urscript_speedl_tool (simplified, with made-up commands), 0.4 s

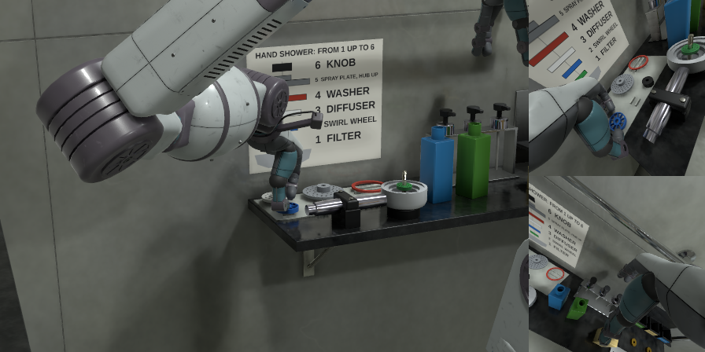R 440 261 1635, 0 100 0, -38 0 92, 119, tips 21 -14 152, 30 130 154, 6 130 155. L 29 512 1516, 1 100 -1, -21 -1 -98, 29, tips 24 -24 133, 24 -92 135, 9 -54 93. Camera 532, -1 29 96, 100 2 0

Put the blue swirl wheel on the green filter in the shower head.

right: speedl(in_tool([0.000, 0.000, 0.000, 0.00, 0.00, 0.00]), a=5)
right: rq_move(0)
right: set_thumb([0.000, 0.000, 0.000])
right: set_index([0.000, 0.000, 0.000])
right: set_middle([0.000, 0.000, 0.000])
left: speedl(in_tool([0.001, 0.000, 0.014, 0.00, 0.00, 0.00]), a=5)
left: rq_move(195)
left: set_thumb([0.000, -0.004, 0.000])
left: set_index([0.000, 0.004, 0.000])
left: set_middle([0.000, 0.000, 0.000])
